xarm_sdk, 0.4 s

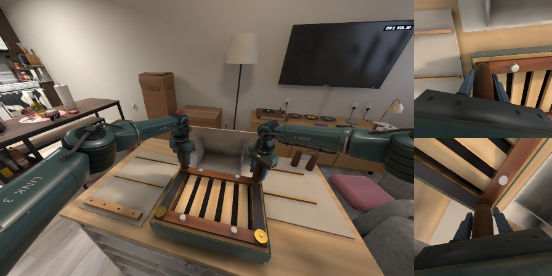R 550 -212 146, 0 0 -100, 84 55 0, 45. L 624 115 147, 1 -1 -100, -51 -86 0, 35. Base. Camera 118 1 583, 86 1 -52, 1 -100 0
right.set_servo_cartesian([549.6, -212.5, 145.9, 180.0, 0.0, 123.3])
right.set_gripper_position(347)
left.set_servo_cartesian([624.1, 114.7, 146.8, 179.9, -0.6, -30.7])
left.set_gripper_position(272)
base.move(0.0, 0.0, 0.0)

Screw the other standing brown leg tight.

right.set_servo_cartesian([549.9, -213.7, 139.7, 180.1, -0.4, 175.7])
left.set_servo_cartesian([623.1, 114.6, 146.9, 180.0, -0.1, -31.3])
left.set_gripper_position(0)
base.move(0.1, 0.2, 0.0)
